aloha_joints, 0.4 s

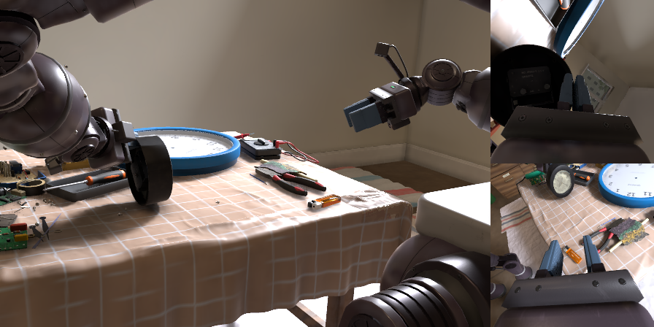R joints 32 35 -9 127 63 -46 138, 572 -113 616, 41 81 -42, 89 -45 0, 36. L joints 55 70 -37 93 7 19 -20, 741 277 563, 62 -73 -27, 47 8 88, 5. Torso joints 6. Camera -236 610 812, 83 -50 -27, -50 -86 4
[0.956, 1.219, -0.650, 1.618, 0.119, 0.325, -0.356, 0.06, 0.566, 0.613, -0.151, 2.221, 1.104, -0.807, 2.403, 0.39, 0.006]

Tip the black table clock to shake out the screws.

[1.080, 1.304, -0.806, 1.754, 0.001, 0.092, -0.395, 0.00, 0.566, 0.613, -0.150, 2.221, 1.104, -0.808, 2.403, 0.39, 0.006]
